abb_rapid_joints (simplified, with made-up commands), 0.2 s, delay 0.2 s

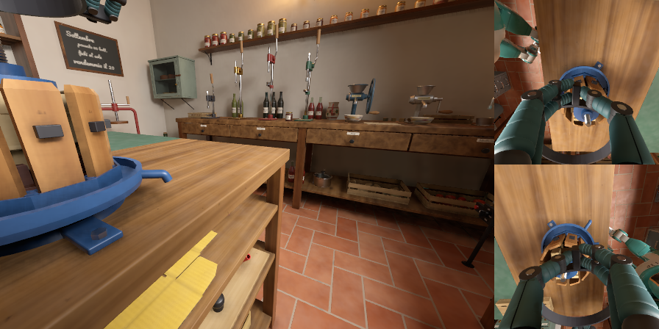R joints 138 37 -78 68 -67 103 29, 517 5 262, 0 -1 -100, -81 -58 1, 6, tips 0 -13 145, 12 11 146, -12 11 146. L joints 128 75 -63 115 -60 105 110, 396 177 256, 1 0 -100, 81 58 1, 6, tips 0 12 145, 12 -12 147, -12 -12 146. Torso joints 403. Base. Head -27 17. Camera 182 -42 135, 85 -43 -30, -45 -89 0
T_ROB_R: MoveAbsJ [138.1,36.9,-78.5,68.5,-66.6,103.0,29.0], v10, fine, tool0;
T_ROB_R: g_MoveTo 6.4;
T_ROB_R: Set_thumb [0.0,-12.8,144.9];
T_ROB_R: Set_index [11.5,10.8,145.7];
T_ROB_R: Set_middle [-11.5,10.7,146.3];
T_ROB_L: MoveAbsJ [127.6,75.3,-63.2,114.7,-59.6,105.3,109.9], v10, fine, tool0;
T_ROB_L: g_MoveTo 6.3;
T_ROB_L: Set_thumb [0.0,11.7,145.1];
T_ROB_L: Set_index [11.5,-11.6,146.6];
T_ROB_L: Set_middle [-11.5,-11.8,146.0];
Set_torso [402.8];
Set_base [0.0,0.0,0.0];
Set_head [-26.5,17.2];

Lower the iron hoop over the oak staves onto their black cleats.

T_ROB_R: MoveAbsJ [134.4,30.2,-80.6,56.3,-69.4,102.5,21.4], v300, fine, tool0;
T_ROB_R: g_MoveTo 0.0;
T_ROB_R: Set_thumb [0.0,2.3,137.9];
T_ROB_R: Set_index [11.5,-4.1,138.8];
T_ROB_R: Set_middle [-11.5,-4.0,139.5];
T_ROB_L: MoveAbsJ [121.5,74.1,-65.3,109.9,-64.6,103.4,103.4], v200, fine, tool0;
T_ROB_L: g_MoveTo 0.0;
T_ROB_L: Set_thumb [0.0,-7.1,135.4];
T_ROB_L: Set_index [11.5,4.2,138.9];
T_ROB_L: Set_middle [-11.5,1.0,140.6];
Set_base [-0.1,0.2,0.0];
